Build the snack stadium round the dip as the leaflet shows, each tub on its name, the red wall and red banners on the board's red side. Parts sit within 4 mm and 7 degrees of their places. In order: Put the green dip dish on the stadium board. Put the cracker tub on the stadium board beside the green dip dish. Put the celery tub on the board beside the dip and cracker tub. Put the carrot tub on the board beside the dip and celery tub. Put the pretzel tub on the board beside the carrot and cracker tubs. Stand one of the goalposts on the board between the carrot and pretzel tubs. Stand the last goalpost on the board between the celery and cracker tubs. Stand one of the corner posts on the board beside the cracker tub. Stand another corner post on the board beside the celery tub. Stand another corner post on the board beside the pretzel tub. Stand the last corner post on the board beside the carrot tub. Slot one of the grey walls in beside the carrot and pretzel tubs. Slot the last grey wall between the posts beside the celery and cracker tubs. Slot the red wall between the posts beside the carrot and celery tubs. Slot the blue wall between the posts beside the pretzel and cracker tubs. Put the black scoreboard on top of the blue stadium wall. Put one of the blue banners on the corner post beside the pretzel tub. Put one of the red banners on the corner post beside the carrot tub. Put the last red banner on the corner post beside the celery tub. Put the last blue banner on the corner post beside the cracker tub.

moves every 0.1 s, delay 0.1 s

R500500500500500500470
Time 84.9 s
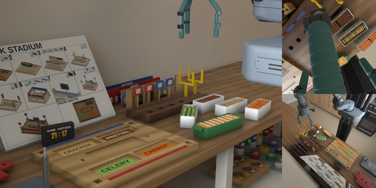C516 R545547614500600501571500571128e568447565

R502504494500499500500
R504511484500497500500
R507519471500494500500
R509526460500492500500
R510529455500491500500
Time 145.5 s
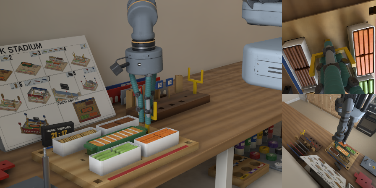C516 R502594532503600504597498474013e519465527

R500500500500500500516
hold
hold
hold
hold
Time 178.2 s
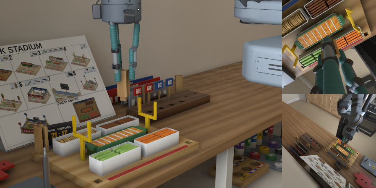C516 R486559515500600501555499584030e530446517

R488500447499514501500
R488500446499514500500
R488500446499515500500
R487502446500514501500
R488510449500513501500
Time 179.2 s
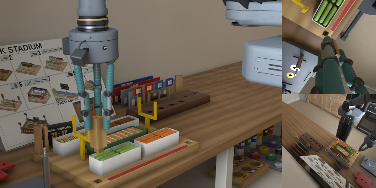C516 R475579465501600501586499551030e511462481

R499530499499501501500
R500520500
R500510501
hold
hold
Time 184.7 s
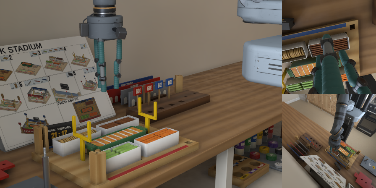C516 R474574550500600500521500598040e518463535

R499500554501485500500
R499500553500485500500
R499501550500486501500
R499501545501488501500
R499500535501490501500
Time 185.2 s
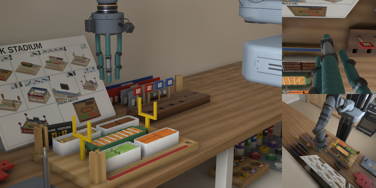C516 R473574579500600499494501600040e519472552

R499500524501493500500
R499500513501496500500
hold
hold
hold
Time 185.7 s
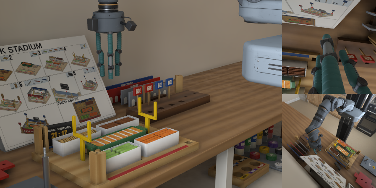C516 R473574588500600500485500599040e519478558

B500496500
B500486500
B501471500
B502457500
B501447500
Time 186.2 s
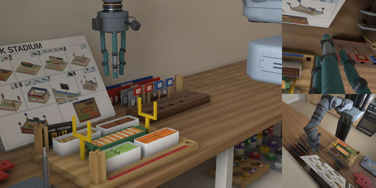C516 R478574593500600501485499599040e523478562

B501442500
B502444500
B501450500
B501459500
B501472500
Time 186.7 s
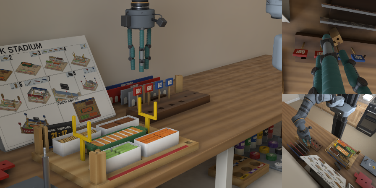C516 R501574617500600500485500599040e546478586

B500487500
hold
hold
hold
hold
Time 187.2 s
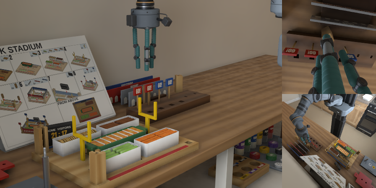C516 R502574618500600501485499599040e548478589

hold
hold
hold
hold
hold
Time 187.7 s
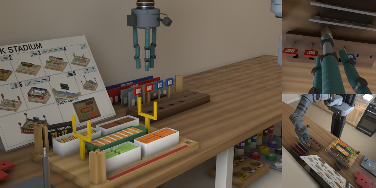C516 R502574619500600500485500599040e548478589

R501508500
R501517500
R502524500
R504525499500501500500
R504520499
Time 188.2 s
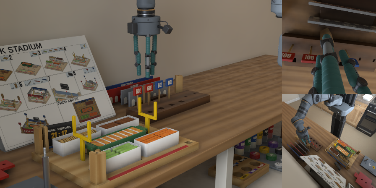C516 R504583619500600500485500599040e547482590

R502513500
R500506500
hold
hold
hold
R500510500
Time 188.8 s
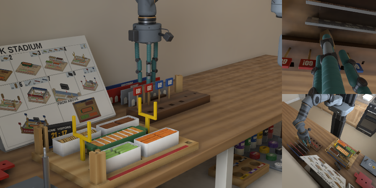C516 R504586619500600500486500599040e547484590

R500519500500499500500
R499522500
R499518501
R500510500
hold
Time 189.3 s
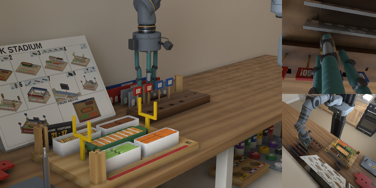C516 R504595619500600500485500599040e545490591

hold
hold
hold
R500500500500500500485
hold
hold
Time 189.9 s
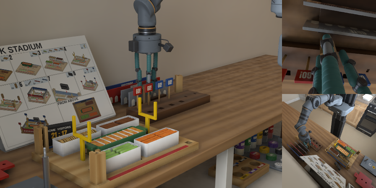C516 R504595619500600500485500599035e545490591

hold
hold
hold
hold
hold
R500488500
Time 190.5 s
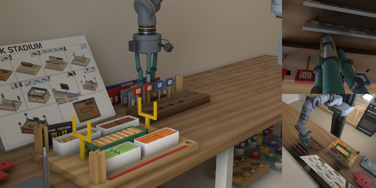C516 R504595619500600500485500599030e545490591

R500475500
R500461499
R500452496500501500500
R498449492500503499500
R497454487500505499500
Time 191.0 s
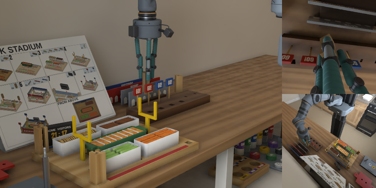C516 R504580618499600501485499599030e548479589

R495469478500507499500
R494484469499510499500
R491494460500514500500
R489498452500516500500
R489500447500517499500
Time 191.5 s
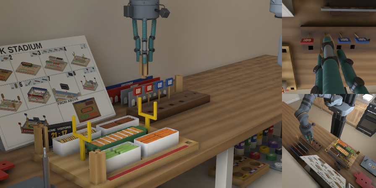C516 R500565602499600501505499600030e548466576

R488500447499517500500
R488500448499517500500
R490500450499517500500
R490502455500516500500
R492507461500513500500
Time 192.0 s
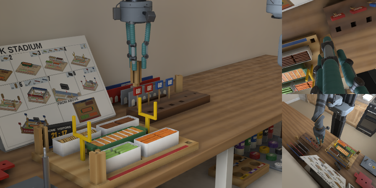C516 R494565573500600500537500593030e543462560

R494522471500510500500
R496536480499507500500
R497542489499504500500
R498538496
R500528499
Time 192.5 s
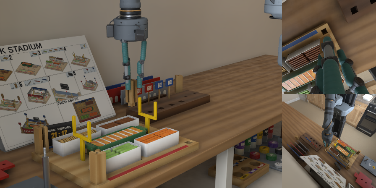C516 R491579561501600500549500587030e537469554

R500518500
R501509500500500501500
hold
hold
hold
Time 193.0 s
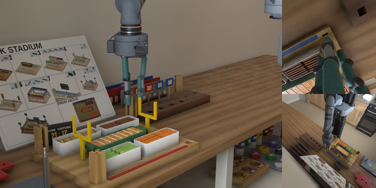C516 R491588561500600500550500587030e534474555

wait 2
R499502500
R499505500500501500500
R499506500
R499505500
R500504500
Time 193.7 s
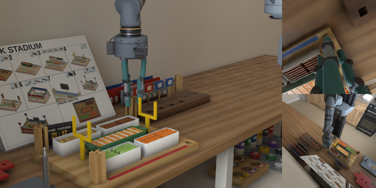C516 R491590561500600500550500586030e533476555

R500504500
R500505500
R500505500
R500504500
R500504500
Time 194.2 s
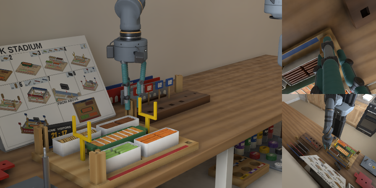C516 R491592561500600500550500586030e532477555

R500503500
hold
hold
R500500500500500500510
hold
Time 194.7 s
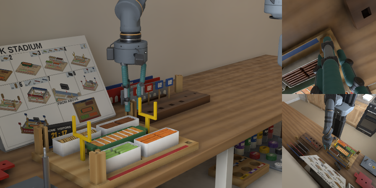C516 R491593561500600500550500586031e532478555

hold
hold
hold
hold
R500488500
R501475501
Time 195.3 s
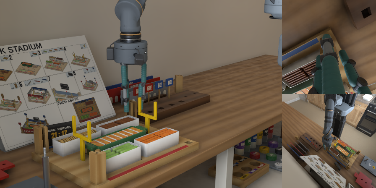C516 R491593561500600500550500586040e532478555

R502462504
R505457509500502500500
R510467522500504500500
R516482534500506499500
R520493544500508499500
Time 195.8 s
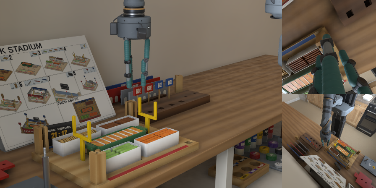C516 R495574570499600500555500584040e541465560

R522498548500509500500
R523501549500509500500
R523500550500509499500
R523500550500509499500
R523500549500509500500
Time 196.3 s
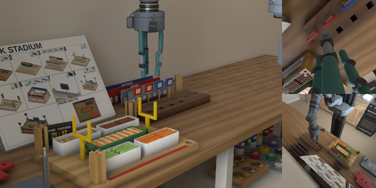C516 R506574594500600500567500574040e548464573

R524500550501509500500
R523500549501509500500
R522500549500509500500
R522500550500509500500
R523500550501509500500
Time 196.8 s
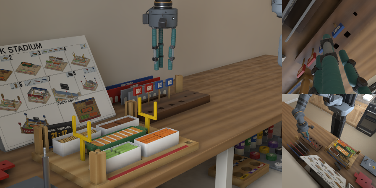C516 R519574621500600500579500562040e557467589

R523500550501509500500
R523500550501509500500
R522501549500509500500
R520503546500508500500
R518507541501508500500
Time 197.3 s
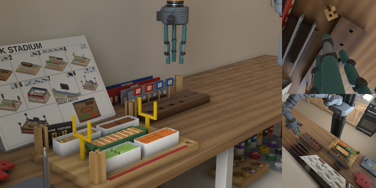C516 R533574650500600500589500546040e567479608

R513518529501505500500
R507528517501503500500
R503527508
R500519503
R500509501
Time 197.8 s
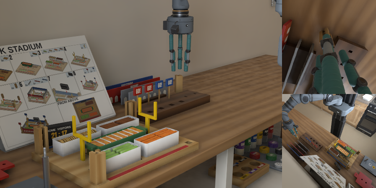C516 R537585659500600500591500541040e568491614

hold
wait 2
R499500500
hold
R500501500
R500506500
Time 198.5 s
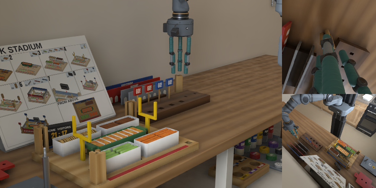C516 R537586659500600501591499541040e568492614

R500512500
R499516500
R500517500
R500514500
R500510500
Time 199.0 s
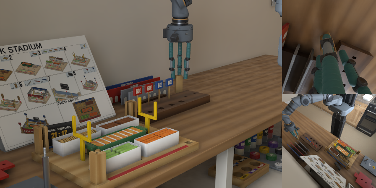C516 R537593659500600500591499541040e567498614

R500505500
R500502500
hold
R500500500500500500485
hold
hold
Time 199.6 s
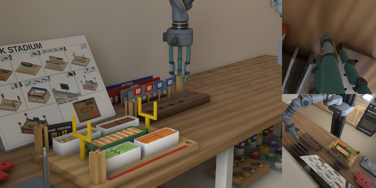C516 R537595659500600501591500541040e567499614

hold
hold
hold
hold
hold
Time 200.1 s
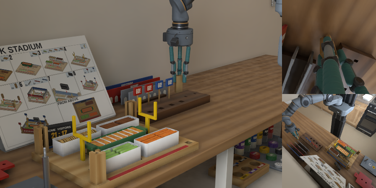C516 R537595659500600501591500541030e567499614

R500488500
R500474499
R500459495500498500500
R500452489499495500500
R499453478499490500500
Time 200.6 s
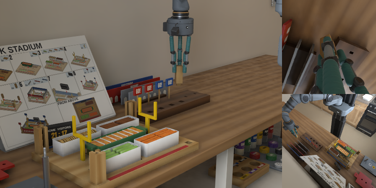C516 R536582658500600501590500543030e568490613

R499463467499486499500
R499476461500483499500
R498488458499482499500e504470478
R498496458499481499500
R500500459499481500500
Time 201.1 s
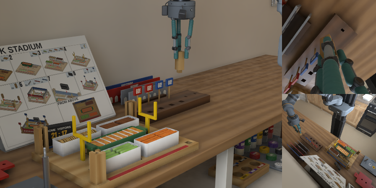C516 R535568639500600502574499567030e570467602

R499500458499481500500
R498500458499481499500
R498500458499481499500
R499500459499481500500
R499500459499482500500
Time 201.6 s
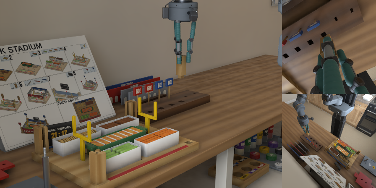C516 R535568617500600501545499589030e570457590

R499500459499482500500
R498500459499481499500
R498499459499481499500
R498499459500481500500
R499500459500482500500
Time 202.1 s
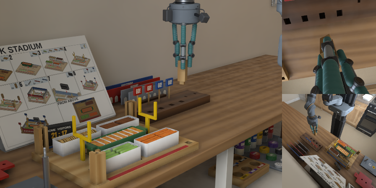C516 R534568594500600501511499599030e569451578

R499500458499482500500
R498500459499481500500
R498500459499481499500
R499500459499481499500
R499500459500482500500
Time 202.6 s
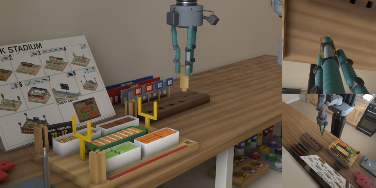C516 R533568572500600501476499597030e567447565

R498500459500482500500
R498499459499481500500
R499500459499481500500
R499500460499482500500
R499500459500481499500
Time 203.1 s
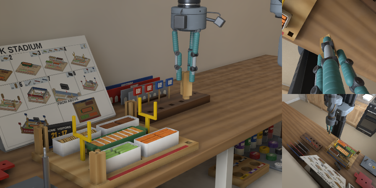C516 R532568549499600501444499583030e565445551

R498502459500481500500
R498506459499482500500
R498515461499482500500
R498526464499483500500
R498534474499488500500
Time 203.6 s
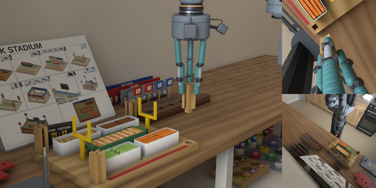C516 R531573527499600501418499558030e560447537

R499535486500494500500
R500528495500497501500
R500519499499499501500
R501509500
hold
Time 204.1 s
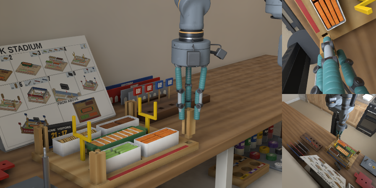C516 R531588521499600500413500550030e549458528

hold
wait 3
R500502499
R500505498
R500506498
R500505499
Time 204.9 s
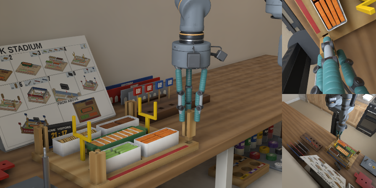C516 R531589521499600500413499550030e548459527

R500504500
R500504500500500501500
R500504500
R500504500
R500505500
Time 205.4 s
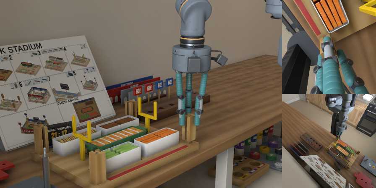C516 R531591520498600500413499550030e547461526

R500505500
R500504500
hold
hold
R500500500
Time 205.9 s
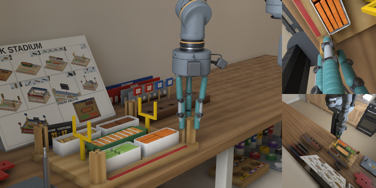C516 R531594520499600500413499550030e546463526

hold
R500500500500500500510
hold
hold
hold
hold
